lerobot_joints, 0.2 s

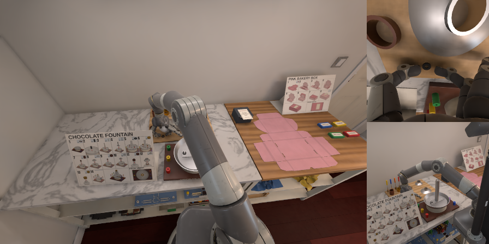R joints -27 57 5 66 -25 77 90, 629 329 22, -13 -5 -99, 17 -98 3, 29, tips 0 -28 158, 30 125 157, 0 25 160, -30 125 157. Torso joints 771. Base. Camera 21 160 782, 70 3 -71, 4 -100 0
{"j1.pos": -26.8, "j2.pos": 56.7, "j3.pos": 4.8, "j4.pos": 66.4, "j5.pos": -24.6, "j6.pos": 76.9, "j7.pos": 89.6, "grip.pos": 19, "thumb_x.pos": 0.0, "thumb_y.pos": -27.7, "thumb_z.pos": 158.1, "index_x.pos": 30.3, "index_y.pos": 124.7, "index_z.pos": 157.0, "middle_x.pos": 0.0, "middle_y.pos": 25.1, "middle_z.pos": 159.8, "ring_x.pos": -30.3, "ring_y.pos": 124.5, "ring_z.pos": 156.9, "t1.pos": 771.1, "forward.pos": 0.0, "left.pos": 0.0, "turn_left.pos": 0.0}

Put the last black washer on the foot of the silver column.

{"j1.pos": -26.8, "j2.pos": 57.1, "j3.pos": 4.8, "j4.pos": 66.3, "j5.pos": -24.5, "j6.pos": 76.4, "j7.pos": 89.8, "grip.pos": 20, "thumb_x.pos": 0.0, "thumb_y.pos": -26.8, "thumb_z.pos": 158.0, "index_x.pos": 30.3, "index_y.pos": 124.7, "index_z.pos": 157.2, "middle_x.pos": 0.0, "middle_y.pos": 25.2, "middle_z.pos": 159.7, "ring_x.pos": -30.3, "ring_y.pos": 124.4, "ring_z.pos": 156.9, "t1.pos": 771.1, "forward.pos": 0.1, "left.pos": 0.0, "turn_left.pos": 0.0}
